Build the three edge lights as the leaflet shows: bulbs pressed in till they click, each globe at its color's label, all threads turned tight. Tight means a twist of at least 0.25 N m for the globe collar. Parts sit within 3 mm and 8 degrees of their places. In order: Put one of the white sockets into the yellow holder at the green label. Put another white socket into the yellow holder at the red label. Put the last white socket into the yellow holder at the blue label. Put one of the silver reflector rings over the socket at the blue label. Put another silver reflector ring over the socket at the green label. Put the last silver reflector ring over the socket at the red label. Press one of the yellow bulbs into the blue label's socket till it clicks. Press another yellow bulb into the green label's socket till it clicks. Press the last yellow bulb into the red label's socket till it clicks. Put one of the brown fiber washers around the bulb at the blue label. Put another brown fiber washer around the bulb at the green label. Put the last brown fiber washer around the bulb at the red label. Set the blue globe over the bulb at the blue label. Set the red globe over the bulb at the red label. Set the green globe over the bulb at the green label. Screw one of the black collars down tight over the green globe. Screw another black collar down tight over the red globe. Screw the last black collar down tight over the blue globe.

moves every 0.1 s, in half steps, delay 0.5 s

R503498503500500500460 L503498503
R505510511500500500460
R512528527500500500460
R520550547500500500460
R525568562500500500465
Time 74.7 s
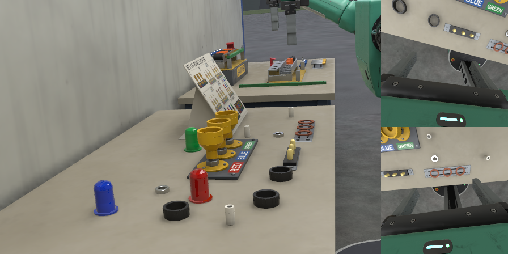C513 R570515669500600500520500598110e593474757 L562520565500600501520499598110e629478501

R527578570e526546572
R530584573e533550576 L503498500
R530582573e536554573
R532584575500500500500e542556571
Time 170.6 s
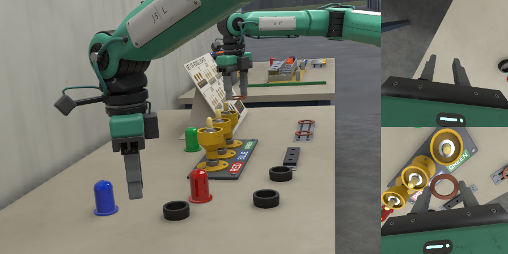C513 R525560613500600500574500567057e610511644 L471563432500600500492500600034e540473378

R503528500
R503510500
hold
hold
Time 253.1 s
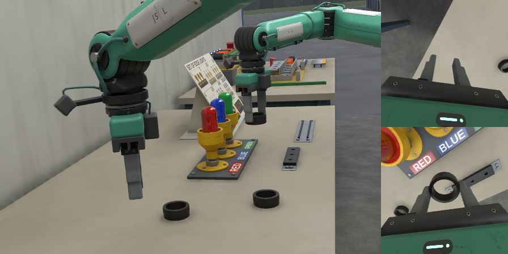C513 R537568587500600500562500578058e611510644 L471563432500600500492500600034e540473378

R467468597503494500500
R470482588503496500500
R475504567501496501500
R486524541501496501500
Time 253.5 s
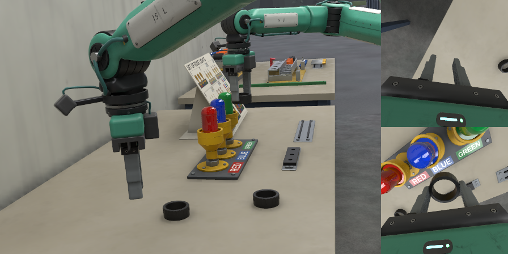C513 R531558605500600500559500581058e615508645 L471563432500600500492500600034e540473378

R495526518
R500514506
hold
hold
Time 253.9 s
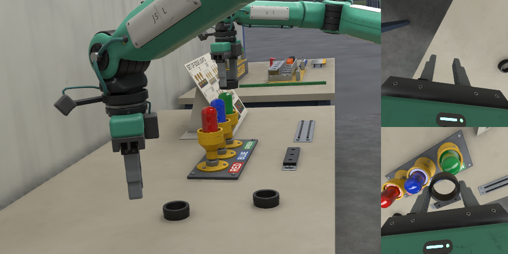C513 R523551627500600499555500584058e614508645 L471563432500600500492500600034e540473378

R503506497
R504518499
R504530499
R501536499e497510500
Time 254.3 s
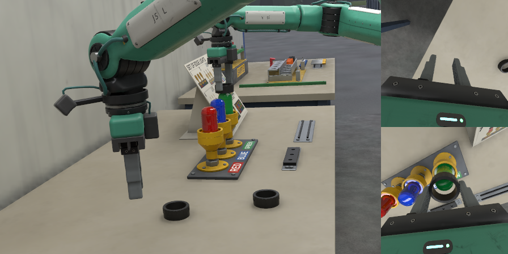C513 R522555631500600500554500584058e614509645 L471563432500600500492500600034e541473378

R501540499e493506498
R501540499
R503536497
R501530499
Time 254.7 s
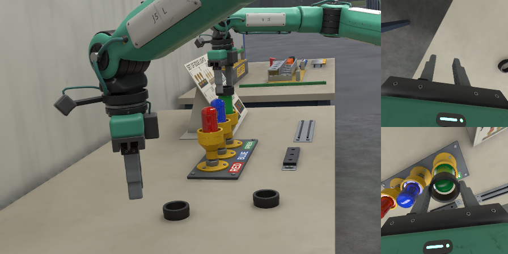C513 R522558631500600500554500584058e614510645 L471563432500600500492500600034e541473378

R503524500
R503518500
R501510499
hold
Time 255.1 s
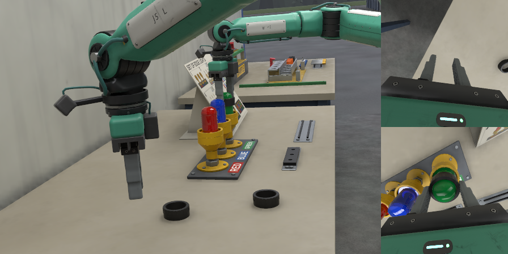C513 R522568631500600500554500584058e614512645 L471563432500600500492500600034e541473378

hold
R501500499500544500500
R501500499500590500500
R501500499500612500500
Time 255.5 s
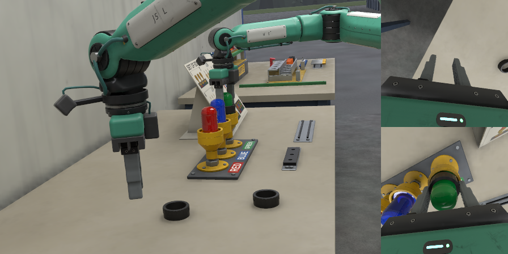C513 R522572631500600500554500584058e614514645 L471563432500600500492500600034e541473378

R501500499500614500500e492494497
R501500499500614500500
R504500499500614500500
R504500499500614500500
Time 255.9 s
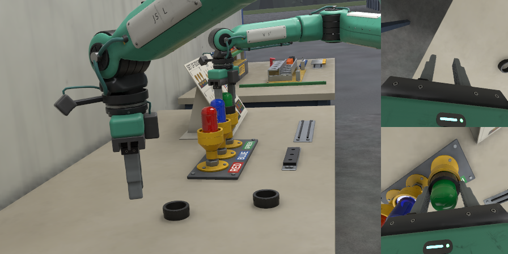C513 R522572631500600500577500564058e614514645 L471563432500600500492500600034e541473378

R504500499499614499500e496498498
R504500499499614499500
R504500499500612500500
R504500499500614500500e494492497
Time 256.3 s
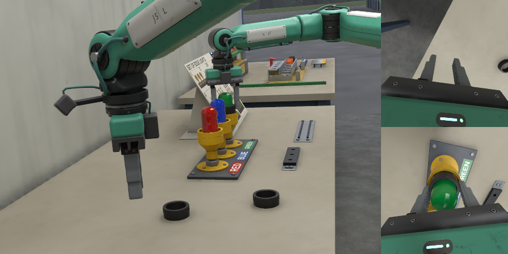C513 R522572631500600500600500498058e614513645 L471563432500600500492500600034e541473378

R504500499499614499500
R504500499499614499500
R506498497499614499500
R506498497499614499500
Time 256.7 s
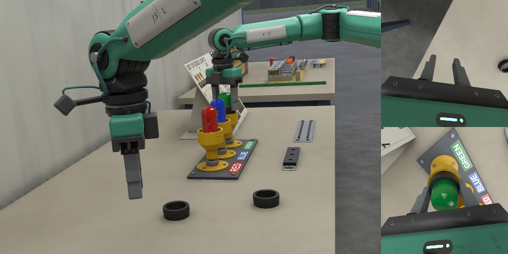C513 R522572631499600500559501419058e614513645 L471563432500600500492500600034e541473378

R504498496499612499500e492494497
R504498496499614499500
R504498496499614499500
R504498496499614499500
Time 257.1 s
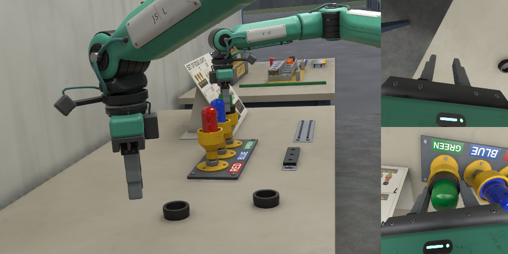C513 R522572631499600500491500400058e614512645 L471563432500600500492500600034e541473378

R504498496499614499500e494494497
R504498496499614499500
R504498496499614499500
R504498496500614500500
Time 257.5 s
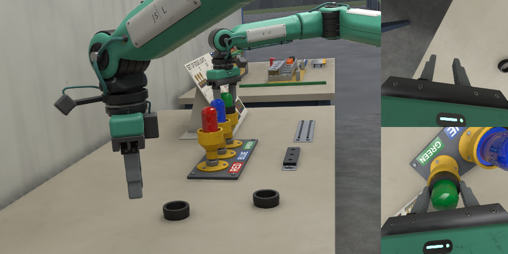C513 R522572631500600500415500447058e614511645 L471563432500600500492500600034e541473378

R503498497500614500500e494494497
R503498497499612499500
R503498497499606499500
R503498497500570500500
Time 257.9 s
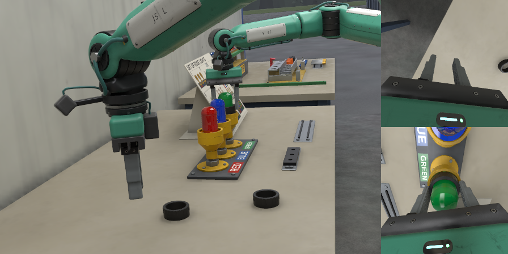C513 R522572631500600500403500525058e614510645 L471563432500600500492500600034e541473378

hold
hold
hold
R503498497499500499510
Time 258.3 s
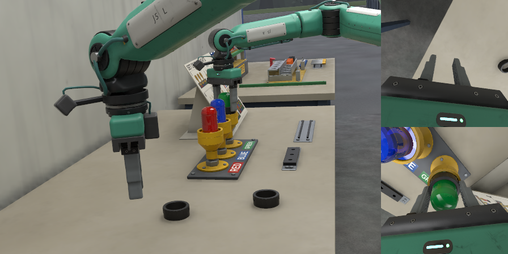C513 R522572631500600501443499582058e614510645 L471563432500600500492500600034e541473378

hold
hold
hold
R501498499500476503500
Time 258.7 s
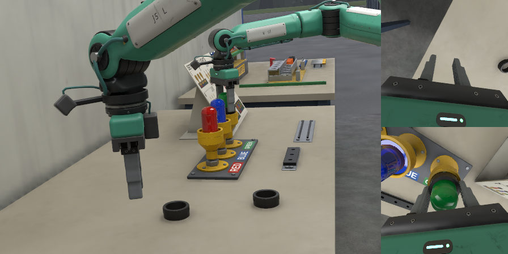C513 R522572631500600501462499592058e614510645 L471563432500600500492500600034e541473378

R501498499500434503500
R503498500500402500500e496500498
R503498500500392500500
R501498499500392500500
R501498499500390500500
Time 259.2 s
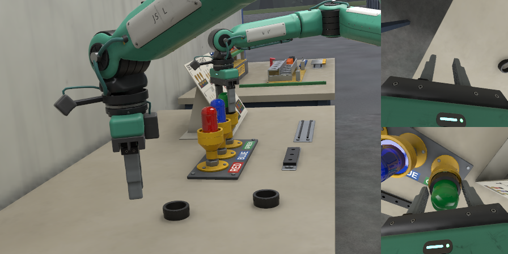C513 R522572631500600500462500593068e614510645 L471563432500600500492500600034e541473378

R501498499501390501500e493504498
R501498499501390501500
R503498500500392500500
R503498500500390500500e496502498
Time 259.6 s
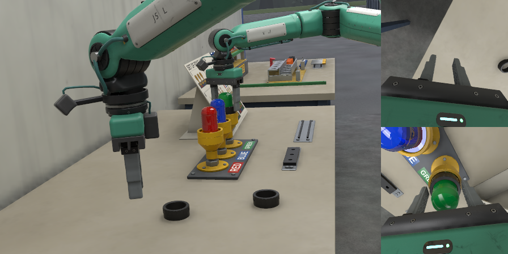C513 R522572631500600500411500547068e614510645 L471563432500600500492500600034e540473378

R501498499500390500500
R501496499500390500500
R501498499500390500500
R503498500499392501500e493502498
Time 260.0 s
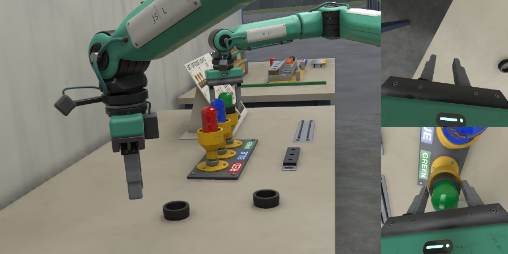C513 R522572631500600500402500480068e614511645 L471563432500600500492500600034e540473378

R501498499499390501500
R501498499500390503500
R501498499501392501500
R503500500500392500500e496500498
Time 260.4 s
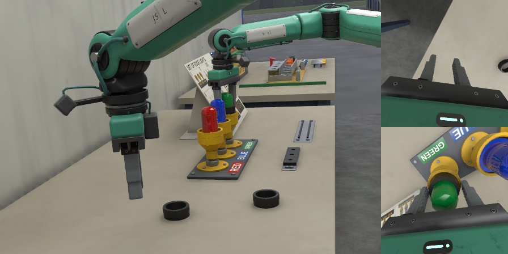C513 R522572631500600500446500416068e614512645 L471563432500600500492500600034e541473378

R501498499500390500500
R501498499500390500500
R503498500500390500500
R503498500500390500500
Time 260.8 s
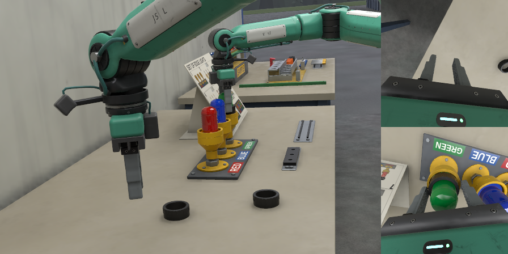C513 R522572631500600500531500405068e614513645 L471563432500600500492500600034e541473378

R503498500500392500500e496500498
R501498499500392500500
R501496499500390500500
R501498499500390500500
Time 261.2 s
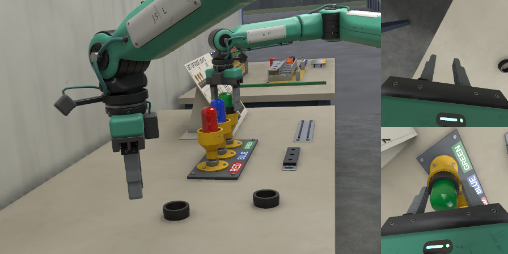C513 R522572631500600500589500455068e614514645 L471563432500600500492500600034e541473378

R501498499499390501500e496500498
R503500500500392500500
R503498500500392500500
R501498499500390500500
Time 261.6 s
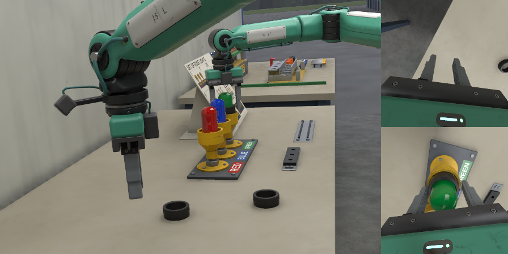C513 R522572631500600500598500522068e614514645 L471563432500600500492500600034e540473378

R501498499500412500500
R501498499501456501500
R501498499501488501500
hold
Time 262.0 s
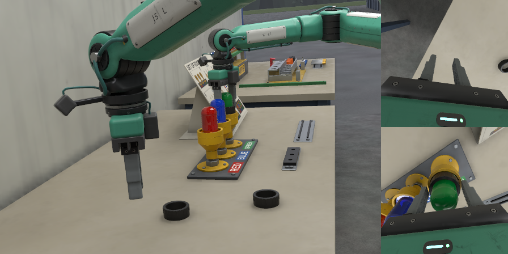C513 R522572631500600500545500590068e614515646 L471563432500600500492500600034e540473378

hold
R501498499500502500487
hold
hold
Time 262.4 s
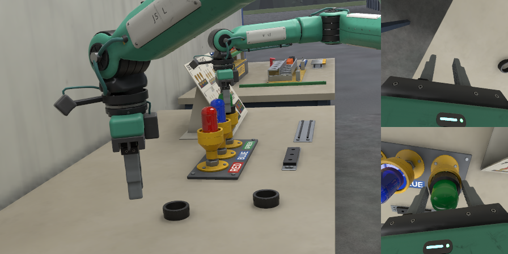C513 R522572631500600500497500600068e614515646 L471563432500600500492500600034e540473378

R503498497
R503498497499522501500e496496498
R503498497497564500500
R503498497499596499500
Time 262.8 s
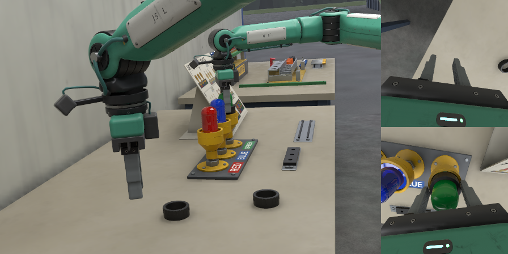C513 R522572631500600501497499600058e614515646 L471563432500600500492500600034e540473378

R503498497499608499500e492496497
R503498497500610500500
R503498497500610500500
R503498497500610500500
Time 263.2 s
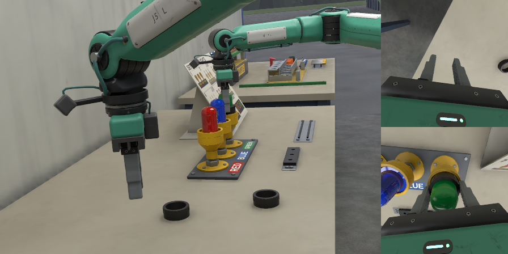C513 R522572631500600500517500599058e614515646 L471563432500600500492500600034e540473378

R503498497500610500500e492496497
R503498497500608500500
R503498497500608500500
R503498497500608500500
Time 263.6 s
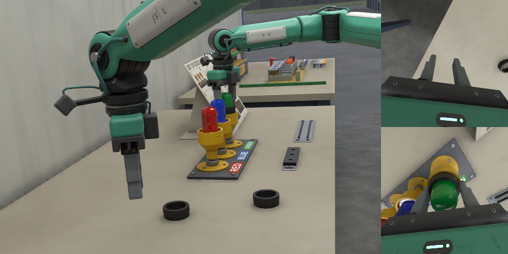C513 R522572631500600501576500565058e614514645 L471563432500600500492500600034e541473378

R503498497500610500500e499494499
R503498497500610500500
R503498497500610500500
R503498497500610500500
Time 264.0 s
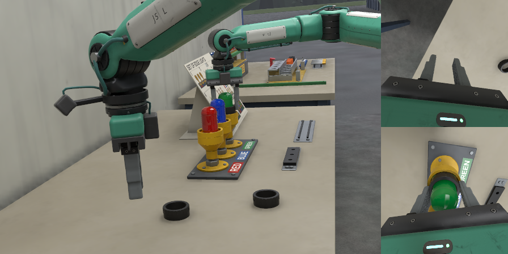C513 R522572631500600501598500483058e614514645 L471563432500600500492500600034e541473378

R503498497500612500500e494492497
R503498497500612500500
R503498497500610500500
R503498497500608500500
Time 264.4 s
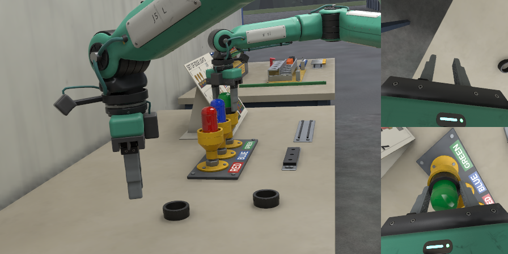C513 R522573631500600500558500418058e614513645 L471563432500600500492500600034e541473378

R503498497500608500500
R503498497500608500500e494492497
R503498497500610500500
R503498497500610500500
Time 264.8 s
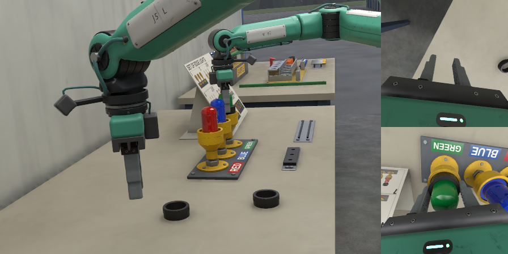C513 R522573631500600500491500400058e614512645 L471563432500600500492500600034e541473378

R503498497500610500500
R503498497500610500500
R503498497500608500500e494492497
R503498497499610499500
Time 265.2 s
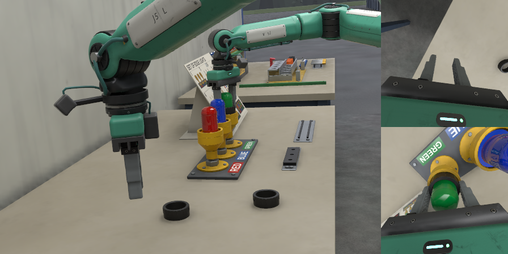C513 R522573631500600500424500436058e614512645 L471563432500600500492500600034e541473378

R503498497499610499500
R503498497500610500500
R503498497500608500500
R503496497499586499500
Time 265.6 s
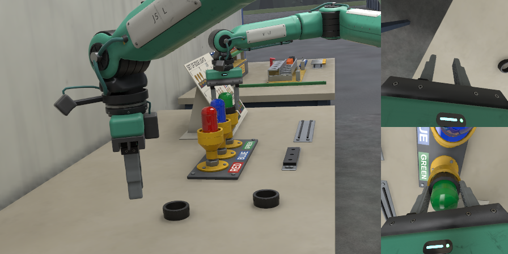C513 R522573631500600501400500509058e614511645 L471563432500600500492500600034e541473378

R503496497500544500500
R503496497500512500500
hold
hold
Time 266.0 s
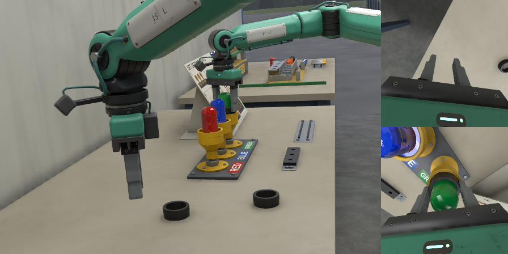C513 R522573631500600501436499577058e614510645 L471563432500600500492500600034e541473378

R503496497500500500510
hold
hold
hold
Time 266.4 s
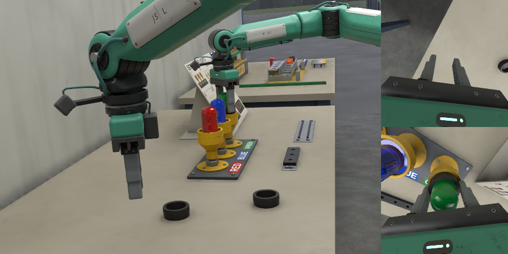C513 R522573631500600501462499592058e614510645 L471563432500600500492500600034e541473378

R500500500499476501500e492496497
R501500499500434500500
R503498500500404500500
R503498500500392500500
R503498500500390500500
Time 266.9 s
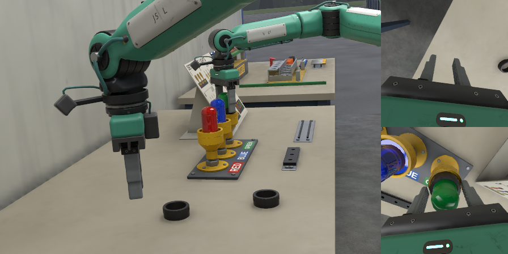C513 R522573631500600501462499592068e614510645 L471563432500600500492500600034e541473378

R501498499500388500500e496502498
R501498499500390500500
R501498499500392500500
R501498499500392500500e496502498
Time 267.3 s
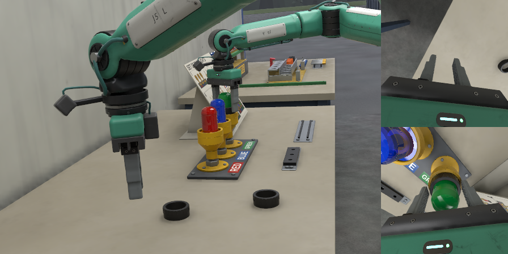C513 R522573631500600500429500570068e614510645 L471563432500600500492500600034e541473378

R503498500499392501500
R501496499500390503500
R503498500501390501500
R501498499500390500500e492498497
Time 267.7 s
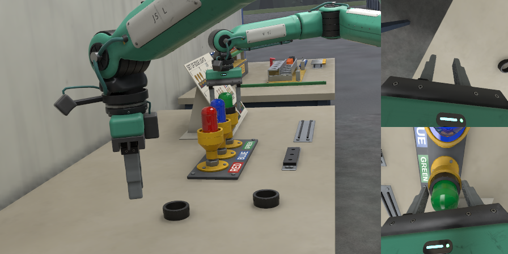C513 R522573631500600500400500498068e614511645 L471563432500600500492500600034e541473378

R501500499500390500500
R501498499500390500500
R503498500500390500500
R503498500499392501500
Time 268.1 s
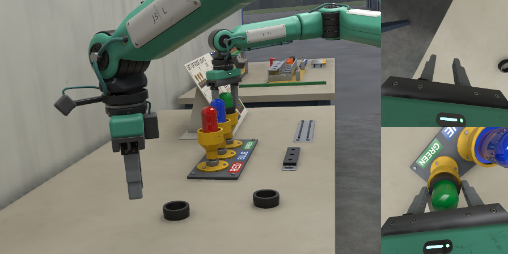C513 R522573631500600500438500422068e614512645 L471563432500600500492500600034e541473378

R503498500499390501500e496500498
R501498499501390501500
R500496497501392501500
R503498497500392500500
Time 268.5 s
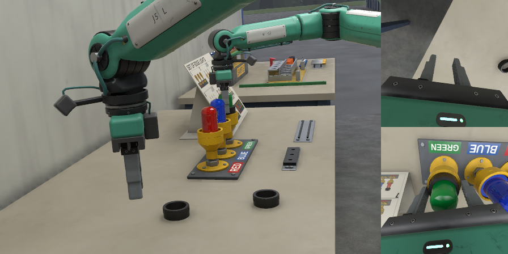C513 R522573631500600500512500401068e614513645 L471563432500600500492500600034e541473378

R503498500500392500500
R503498500500390500500e496500498
R501498499500390500500
R501498499500390500500
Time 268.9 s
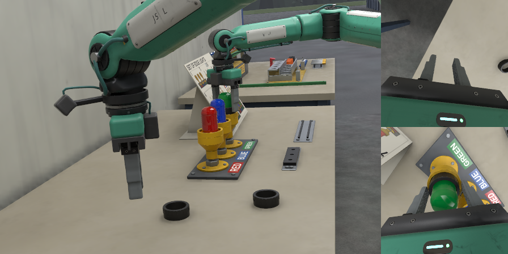C513 R522573631500600500573500431068e614513645 L471563432500600500492500600034e541473378

R501498499500392500500
R503498500500392500500e496500498
R503498500500390500500
R501498499500390500500
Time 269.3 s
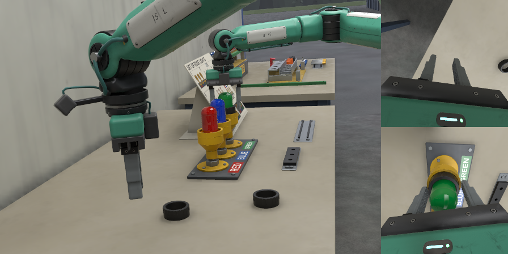C513 R522573631500600500599500513068e614514645 L471563432500600500492500600034e541473378

R501498499500390500500
R501498499500414500500
R503498500500456500500
hold
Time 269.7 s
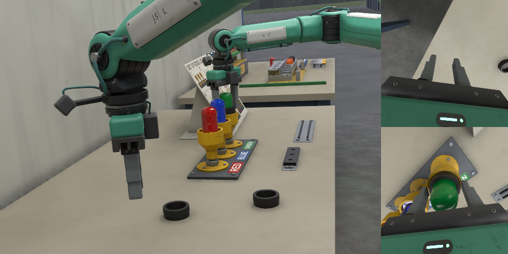C513 R522573631500600500561500579068e614514646 L471563432500600500492500600034e541473378

hold
hold
R501498499500500500487
hold
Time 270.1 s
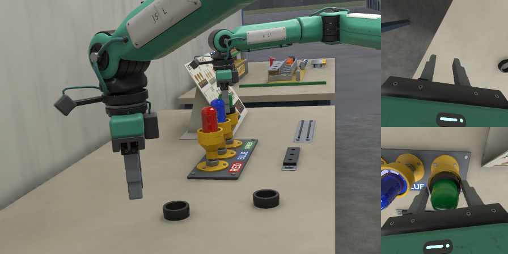C513 R522573631500600500498500600068e614515646 L471563432500600500492500600034e541473378

hold
hold
R500498497500524500500e494492497
R501498499500566500500
R501498499500596500500
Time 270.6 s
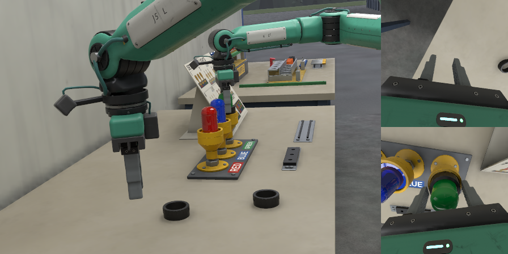C513 R522573631500600500497500600060e614515646 L471563432500600500492500600034e541473378

R501498499500608500500
R501498499500608500500
R501498499500608500500e499494499
R501498499500608500500
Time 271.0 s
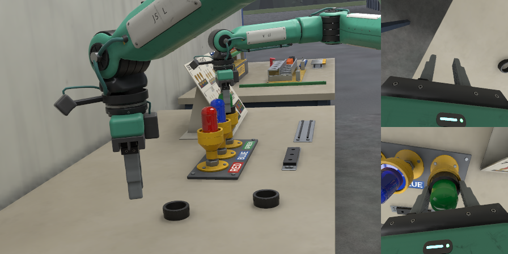C513 R522573631500600500509500600058e614514645 L471563432500600500492500600034e541473378

R501498499500610500500
R501498499500610500500
R503498500500610500500e496498498
R503498500500610500500
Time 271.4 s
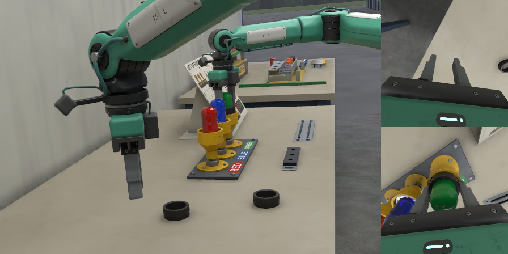C513 R522573631500600500569500572058e614515646 L471563432500600500492500600034e541473378

R504498499500610500500
R504498499500610500500e492494497
R504498499499608499500
R504498499499610499500
